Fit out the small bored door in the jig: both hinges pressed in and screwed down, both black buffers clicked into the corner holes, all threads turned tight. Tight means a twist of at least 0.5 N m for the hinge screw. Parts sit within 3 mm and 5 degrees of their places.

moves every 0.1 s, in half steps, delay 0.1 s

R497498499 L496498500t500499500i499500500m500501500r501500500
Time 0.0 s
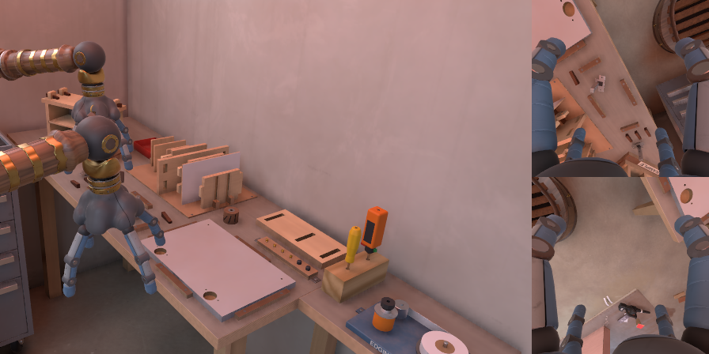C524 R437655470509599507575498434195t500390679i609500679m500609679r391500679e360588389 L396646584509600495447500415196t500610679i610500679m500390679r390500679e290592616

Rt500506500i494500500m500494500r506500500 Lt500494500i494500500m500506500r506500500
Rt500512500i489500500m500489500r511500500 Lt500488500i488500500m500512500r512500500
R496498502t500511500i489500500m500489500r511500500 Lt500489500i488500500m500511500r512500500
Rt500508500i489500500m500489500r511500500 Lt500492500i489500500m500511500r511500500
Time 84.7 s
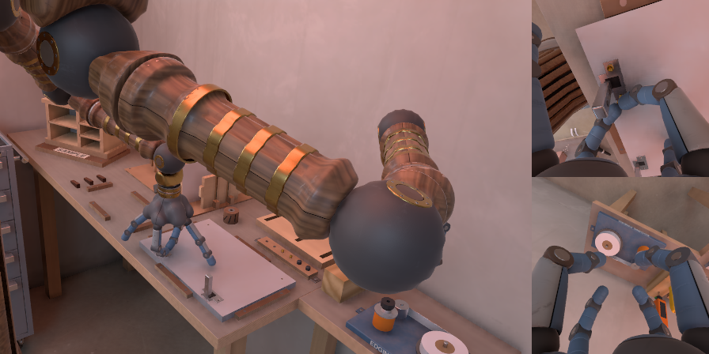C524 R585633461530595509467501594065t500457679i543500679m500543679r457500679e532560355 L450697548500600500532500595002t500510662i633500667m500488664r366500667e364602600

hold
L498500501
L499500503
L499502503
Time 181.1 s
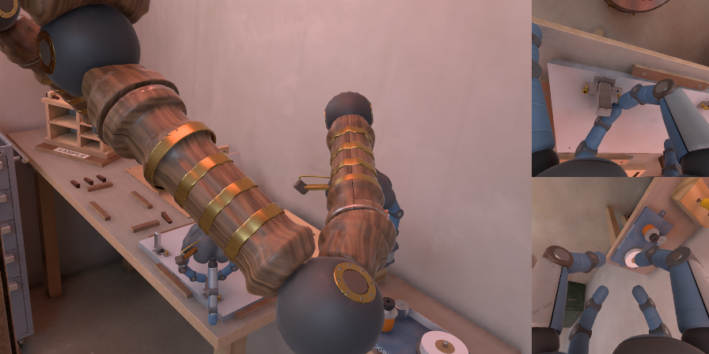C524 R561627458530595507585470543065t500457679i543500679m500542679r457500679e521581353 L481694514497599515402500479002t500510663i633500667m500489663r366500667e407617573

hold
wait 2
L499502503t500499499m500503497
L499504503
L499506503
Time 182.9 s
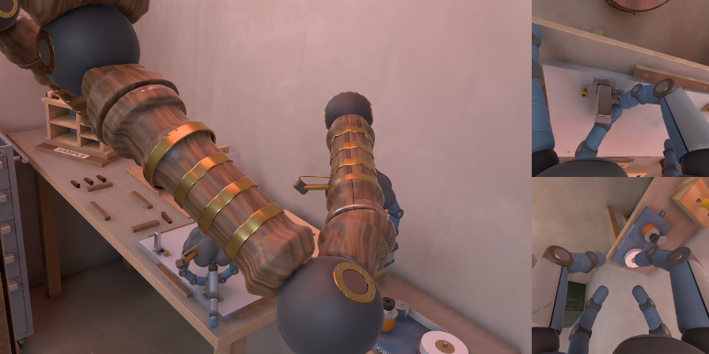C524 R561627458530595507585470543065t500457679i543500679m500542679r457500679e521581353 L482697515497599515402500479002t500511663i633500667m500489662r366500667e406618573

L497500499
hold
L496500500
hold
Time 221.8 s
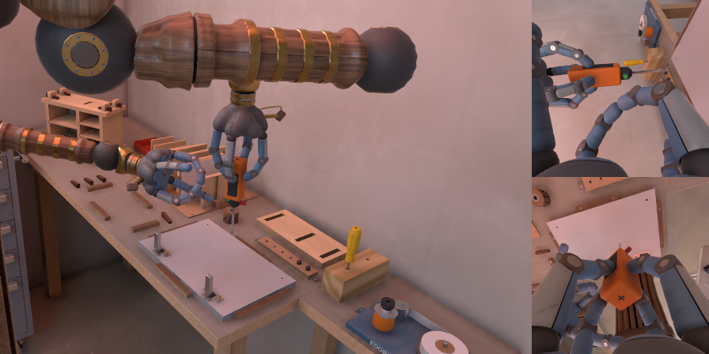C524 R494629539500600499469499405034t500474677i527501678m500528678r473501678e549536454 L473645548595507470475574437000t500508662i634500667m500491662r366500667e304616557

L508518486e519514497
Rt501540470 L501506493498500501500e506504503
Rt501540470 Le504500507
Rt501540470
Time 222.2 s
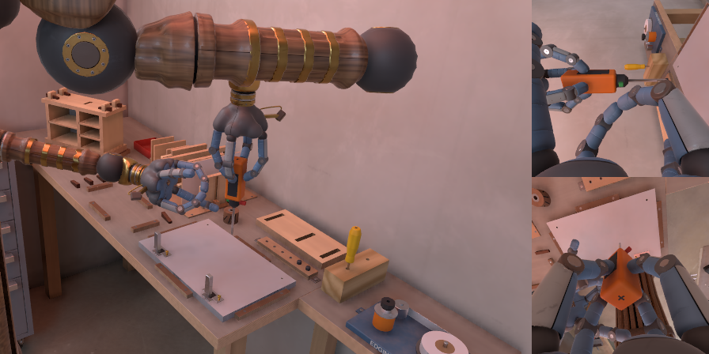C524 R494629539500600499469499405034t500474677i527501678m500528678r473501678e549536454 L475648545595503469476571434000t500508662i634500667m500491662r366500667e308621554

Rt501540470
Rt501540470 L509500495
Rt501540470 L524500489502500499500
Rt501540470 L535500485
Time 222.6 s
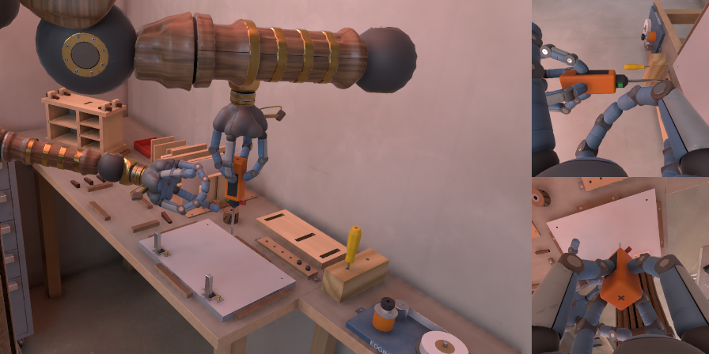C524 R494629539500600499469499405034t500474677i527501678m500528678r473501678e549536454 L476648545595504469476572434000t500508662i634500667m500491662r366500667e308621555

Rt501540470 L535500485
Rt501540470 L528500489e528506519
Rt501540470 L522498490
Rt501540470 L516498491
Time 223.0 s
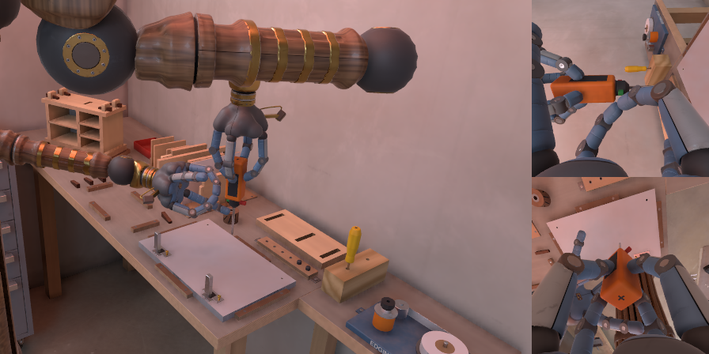C524 R494629539500600499469499405034t500474677i527501678m500528678r473501678e549536454 L483649543595503469476572435000t500508662i634500667m500491662r366500667e315624557

Rt501540470i446501454 L511498491
Rt501540470 L508498493
Rt501540470 L508498493
Rt501540470 L509498495
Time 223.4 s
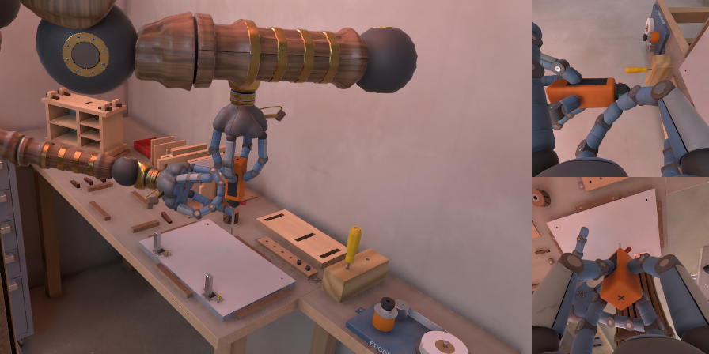C524 R494629539500600499469499405034t500474677i527501678m500528678r473501678e549536454 L487648542595503469476572435000t500508662i634500667m500491662r366500667e317624558

Rt501540470 L507498496t500499499
Rt501540470 L506500494
Rt501540470 L506500494
Rt501540470 L504498495
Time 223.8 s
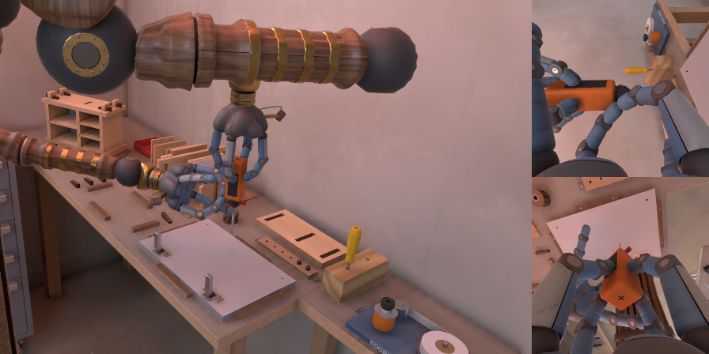C524 R494629539500600499469499405034t500474677i527501678m500528678r473501678e549536454 L488649541595503469476572435000t500508662i634500667m500492662r366500667e319625559

Rt501540470 L504498495
Rt501540470
Rt501540470
Rt501540470
Rt501540470
Rt501540470 Lt500498499
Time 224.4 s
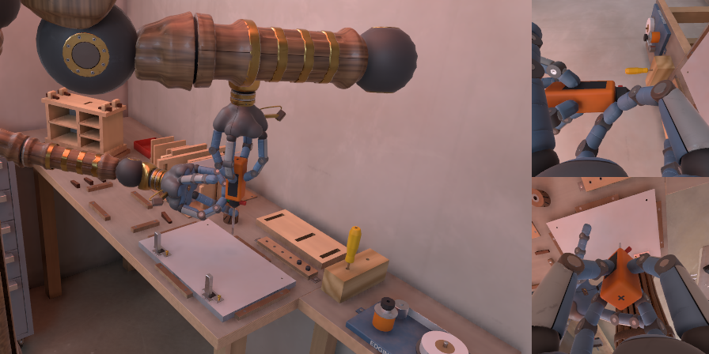C524 R494629539501600499469499405034t500474677i527501678m500528678r473501678e549536455 L489649541595503469476572435000t500508662i634500667m500492662r366500667e320625559

Rt502540470 L491498500t500499499i501500499m500501499r499500499
Rt502540470 L475498505t500504500i506500496m500497500r494500496
Rt502540470 L450498514t500509501i511500492m500491501r489500492
Rt502540470 L427498520t500510501i510500492m500490501r489500492e442478482
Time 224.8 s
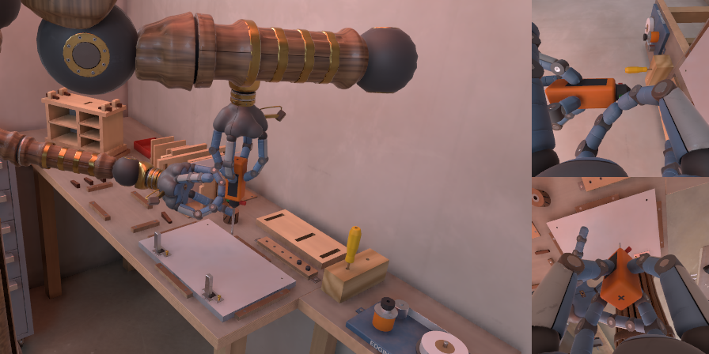C524 R494629539500600499469499405034t500474677i527501678m500528678r473501678e549536455 L486648542595503469476572435001t500510662i638500664m500490662r362500664e318625558

Rt502540470m499442446 L420486533507500505500e435458502
Rt502540470 L429464549520500512500i503500497e436430545
Rt502540470 L438450562528500519500e443404579
Rt502540470i447502454 L444456560530500522500e454388591
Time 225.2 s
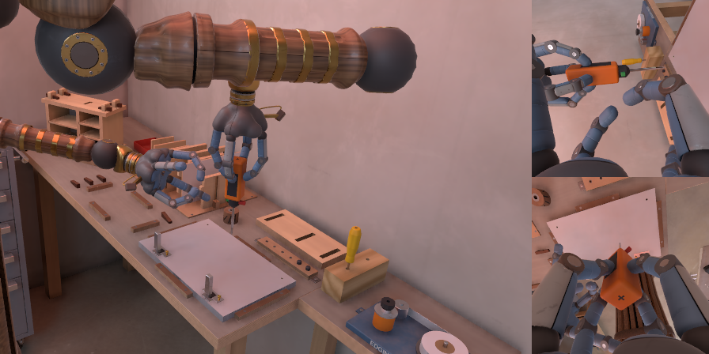C524 R494628539500600499469499405034t500474677i527501678m500528678r473501678e549536454 L469644551595513470472576442018t500519663i644500660m500481663r355500659e303614560

Rt502540470 L447466557532500521500i504500497e464382588
Rt502540470 L448472554531502519500e471378580
Rt502540470 L448474551531504519500i502500498e477392558
Rt502540470 L450476550532504521500e476416531
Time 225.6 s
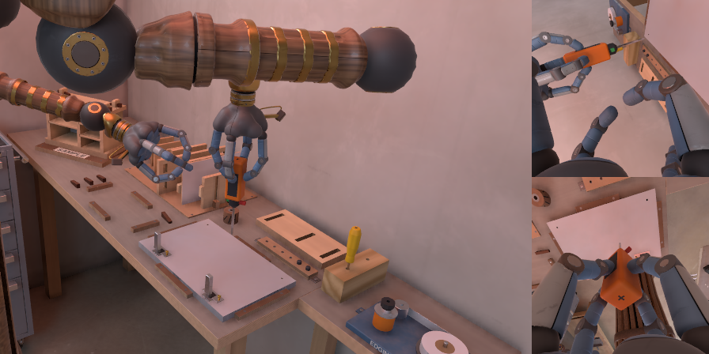C524 R494629540500600499469499405034t500474677i527501678m500528678r473501678e549536454 L457637565590535475458582462019t500519663i646500658m500481663r355500659e293587580

Rt502540470 L446478555535504526500e477426520
Rt502540470 L437478564540506531500e479418521
Rt502540470 L434478571544510535500e488406527
Rt502540470 L435482572544512538500
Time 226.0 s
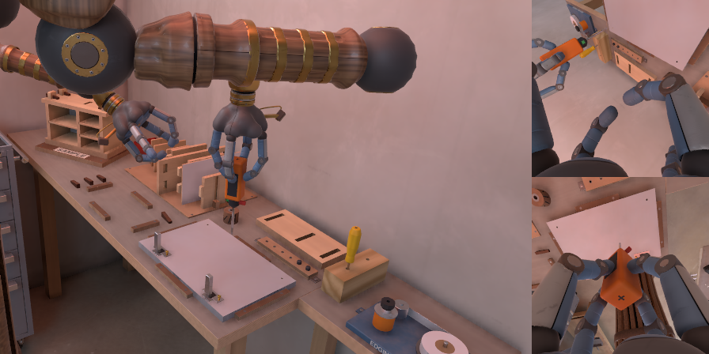C524 R494629539500600499469499405034t500474677i527501678m500528678r473501678e549536454 L445634578582555484442580484019t500519663i646500657m500481663r355500659e287568585

Rt502540470 L436484570542514539500
Rt502540470 L436486570542516539500
Rt502540470 L436486570540518540500
Rt502540470 L432488572537518541500
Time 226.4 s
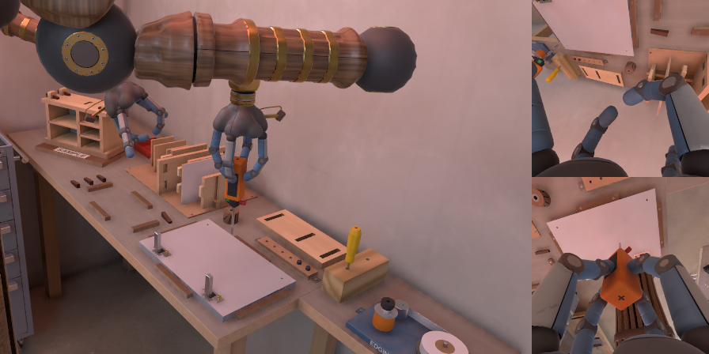C524 R494629539500600499469499405034t500474677i527501678m500528678r473501678e549536454 L428631597558581501420557519019t500519663i646500658m500481663r355500659e288544591

Rt502540470 L429492574535520542500e545384532
Rt502540470 L428494576533520543500
Rt502540470 L428496576530520543500
Rt502540470 L430500575527518540500e542444518
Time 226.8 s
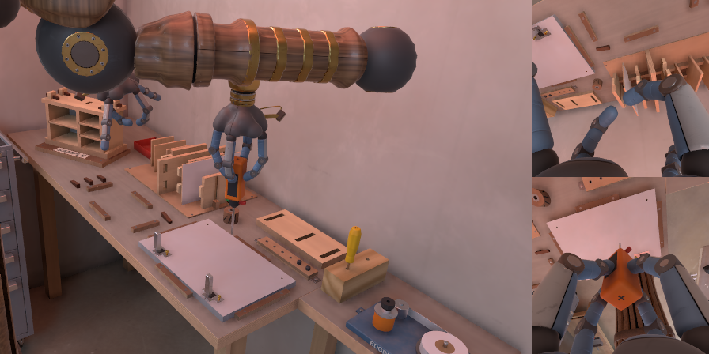C524 R494629539500600499469499405034t500474677i527501678m500528678r473501678e549536454 L412630615532593517412522542019t500519663i646500658m500481663r355500659e295519597

Rt502540470 L436506567521514534500e531468515
Rt502540470 L445508553515510528500e528478514
Rt502540470 L457510538510508522500
Rt502540470 L472510524506506515500
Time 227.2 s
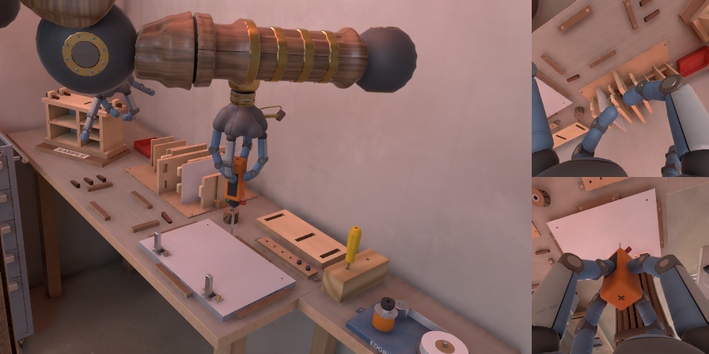C524 R494629539500600499469499405034t500474677i527501678m500528678r473501678e549536454 L398631630512595528415495553019t500519663i646500658m500481663r355500659e301509599

Rt502540470 L484508513
Rt502540470 L493502504502500504500
Rt502540470 L498498496
Rt502540470
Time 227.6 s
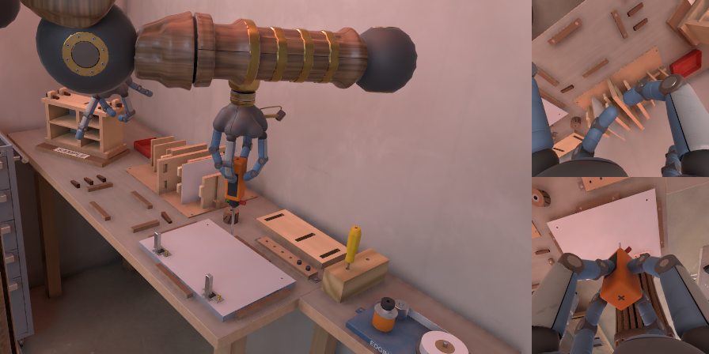C524 R494629539500600499469499405034t500474677i527501678m500528678r473501678e549536454 L395633633508595530417490554019t500519663i646500658m500481663r355500659e303508600

Rt502540470
R500494496500504500500t502540470
R498490492500510500500t502540470
R498488488502522499500t502540470
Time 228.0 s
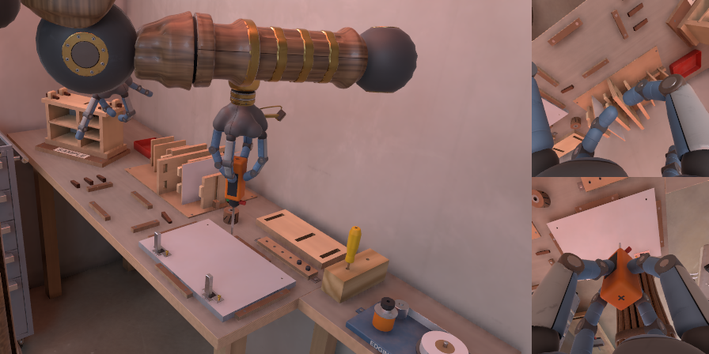C524 R494628539500600499467499406034t500474677i527501678m500528678r473501678e549536454 L395633633508595530417490554019t500519663i646500658m500481663r355500659e303508600

R498488480502534499500t502540470
R497488474502542499500t502540470e506494483
R495492471504548498500t502540470e505494481
R497494470506552499500t502540470e505502479
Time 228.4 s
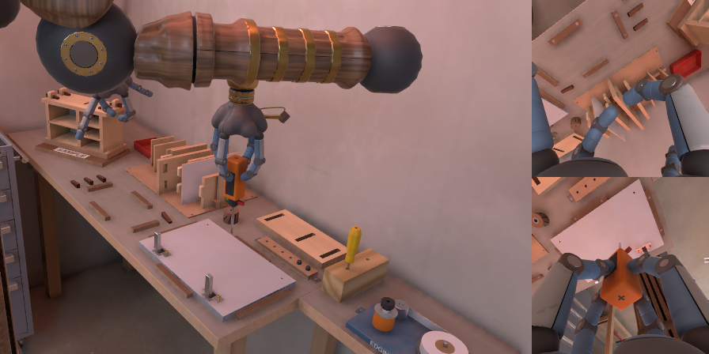C524 R493626535501600501442501419034t500474677i527501678m500528678r473501678e550535451 L395633633508595530417490554019t500519663i646500658m500481663r355500659e303508600

R498498471504554500500t502540470m499442445
R496498472504554500500t502540470
R497500474504552500500t502540470
R496502477504552503500t502540470
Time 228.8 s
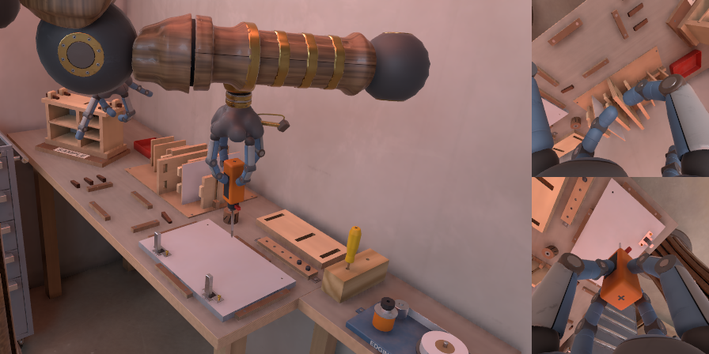C524 R493626530503600504414504449034t500474677i527501678m500528678r473501678e552536445 L395633633508595530417490554019t500519663i646500658m500481663r355500659e303508600

R496502477504554503500t502540470e504512482
R498502476503554501500t502540470
R498502476503552501500t502540470
R496504477504552503500t502540470
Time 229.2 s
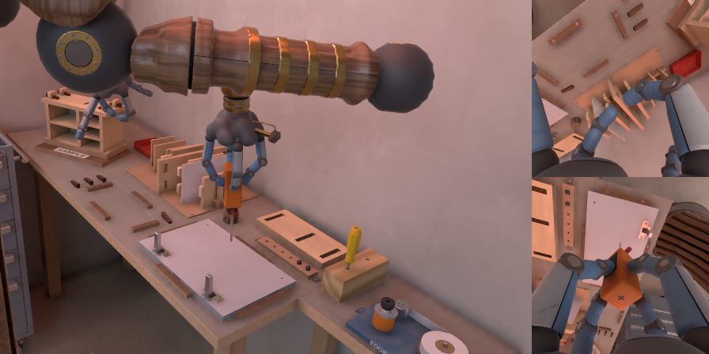C524 R492627525504600505401504488034t500474677i527501678m500528678r473501678e553539440 L395633633508595530417490554019t500519663i646500658m500481663r355500659e303508600

R496504477504554503500t502540470
R497504479504554503500t502540470
R497504479502554504500t502540470e502520483
R498506480502552504500t502540470e502520483
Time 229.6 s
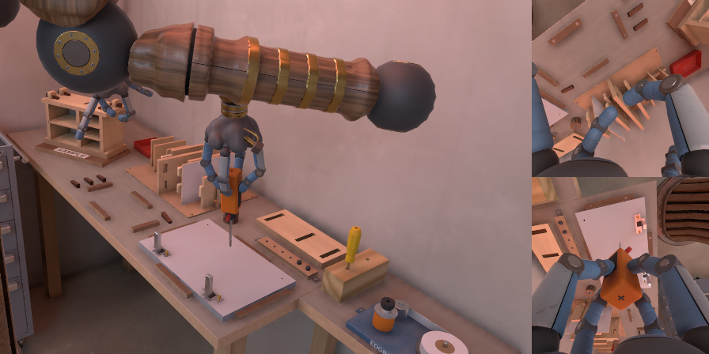C524 R492629521504600507403502525034t500474677i527501678m500528678r473501678e553545436 L395633633508595530417490554019t500519663i646500658m500481663r355500659e303508600

R498506480502552504500t502540470e498526485
R497506479502554504500t502540470e499526482
R497506479502554504500t502540470
R496506480502552504500t502540470
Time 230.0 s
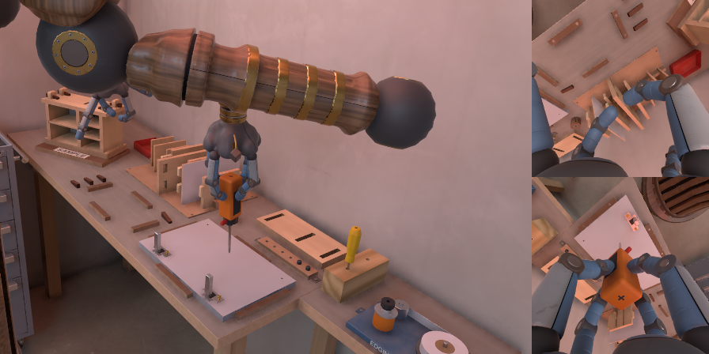C524 R492631517504600507425499566034t500474677i527501678m500528678r473501678e553550431 L395633633508595530417490554019t500519663i646500658m500481663r355500659e303508600

R498506480502552504500t502540470
R499508482502554504500t502540470
R498510480500554504500t502540470
R498510480500552504500t502540470e494530485
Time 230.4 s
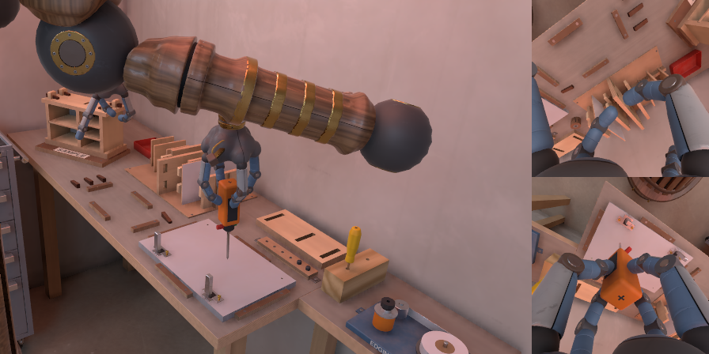C524 R491633513504600506458496591034t500474677i527501678m500528678r473501678e552558427 L395633633508595530417490554019t500519663i646500658m500481663r355500659e303508600

R498510480499552503500t502540470e496528484
R497510481499554503500t502540470e492534486
R497510481500554504500t502540470e490534485
R499512482499552503500t502540470
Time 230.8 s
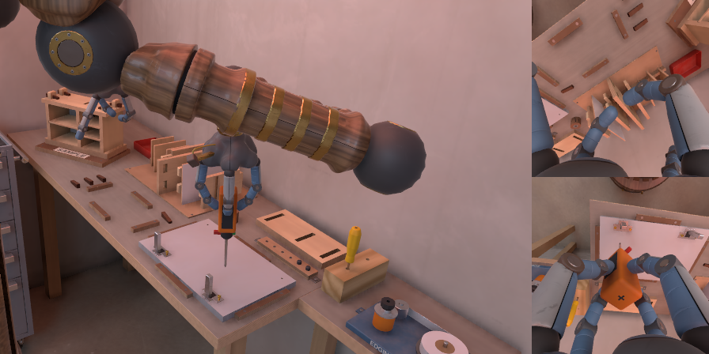C524 R491636510503600505499495600034t500474677i527501678m500528678r473501678e551566423 L395633633508595530417490554019t500519663i646500658m500481663r355500659e303508600

R499514482499552503500t502540470
R497516481499554503500t502540470
R498518483499554503500t502540470
R498518485497550504500t502540470
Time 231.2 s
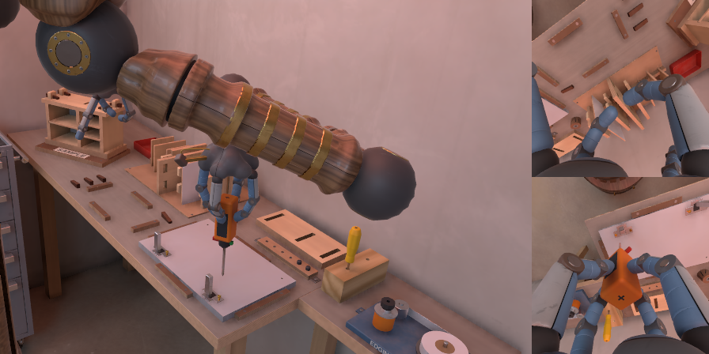C524 R490639507502600503535496594034t500474677i527501678m500528678r473501678e548575419 L395633633508595530417490554019t500519663i646500658m500481663r355500659e303508600

R498518485498546501500t502540470e486532487
R499518487498542501500t502540470e487528489
R499516489498534501500t502540470e488526491
R499512494500524500500t502540470e490520494
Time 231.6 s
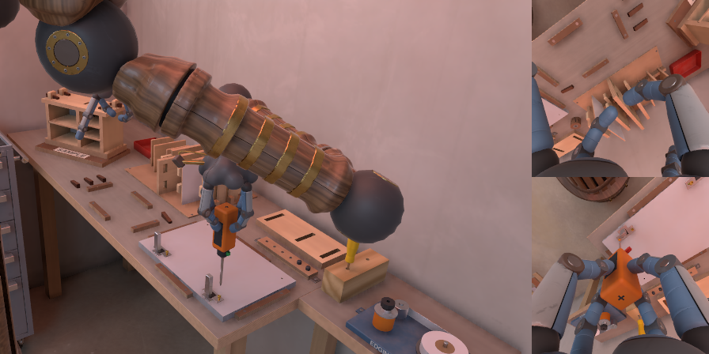C524 R490645504501600501569499573034t500474677i527501678m500528678r473501678e544583415 L395633633508595530417490554019t500519663i646500658m500481663r355500659e303508600

R498506496500514500500t502540470e495512498
R500504496500508500500t502540470
R500506496t502540470
R500506496t502540470
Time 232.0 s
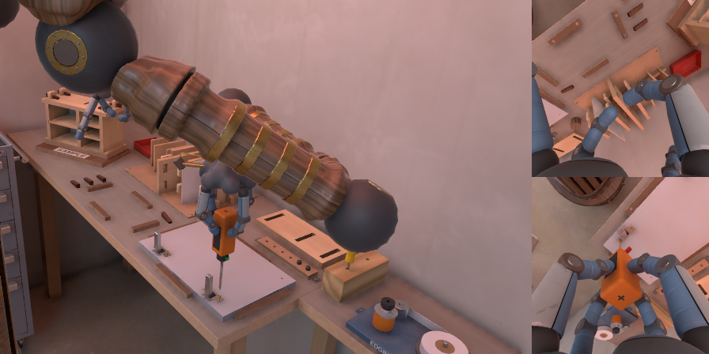C524 R490647504501600500576499565034t500474677i527501678m500528678r473501678e542586414 L395633633508595530417490554019t500519663i646500658m500481663r355500659e303508600

R500504496t502540470
Rt502540470
Rt502540470
R499498498t502540470
Rt502540470
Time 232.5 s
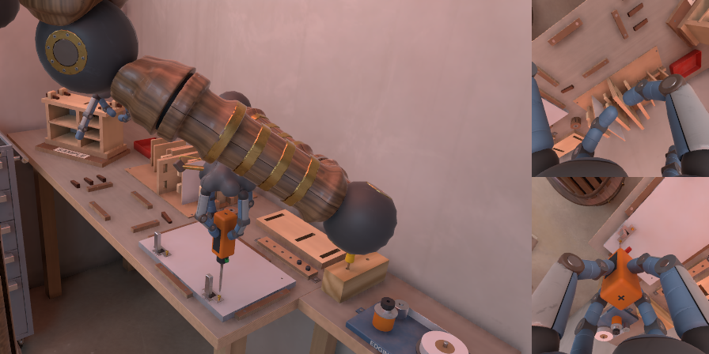C524 R490648503501600500576499565034t500474677i527501678m500528678r473501678e542587414 L395633633508595530417490554019t500519663i646500658m500481663r355500659e303508600

Rt502540470
R500500496t502540470
R498504496t502540470
R498506496t502540470
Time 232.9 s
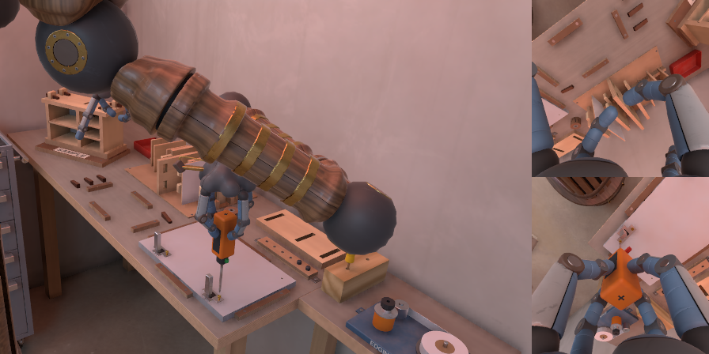C524 R490649504501600500576499565034t500474677i527501678m500528678r473501678e542587414 L395633633508595530417490554019t500519663i646500658m500481663r355500659e303508600

R499508498t502540470r558500446
R499506498t502540470i446501455
R499504498t502540470
R501506497t502540470
